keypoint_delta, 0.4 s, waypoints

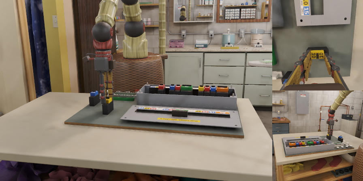R -140 332 1179, 0 100 0, -26 0 -97, 39. Camera 410, -1 25 97, 100 3 0

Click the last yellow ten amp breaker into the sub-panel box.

R516446514498499490503499508
